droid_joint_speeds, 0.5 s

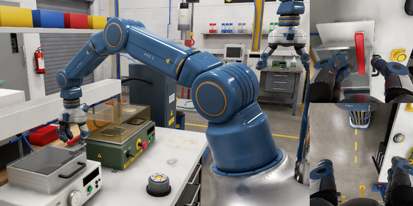R joints -29 25 14 97 -21 74 -38, 376 44 1385, 0 0 -100, 0 100 0, 115, tips 0 -72 116, 15 70 117, -15 70 117. L joints 65 45 -14 62 5 55 14, 201 734 1105, 0 0 -100, 0 -100 0, 38, tips 0 31 116, 15 -30 117, -15 -30 117. Torso joints 421. Camera -570 101 1476, 90 36 -25, 37 -93 0

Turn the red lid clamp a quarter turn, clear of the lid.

[0.00, 0.00, 0.00, 0.00, 0.00, 0.00, 0.00, 0.00, 0.000, 0.000, 0.000, 0.000, 0.000, 0.000, 0.000, 0.000, 0.000, 0.01, 0.03, 0.00, -0.01, 0.01, -0.02, 0.00, 0.74, 0.000, -0.011, -0.001, 0.000, 0.011, 0.000, 0.000, 0.011, 0.000, 0.000]
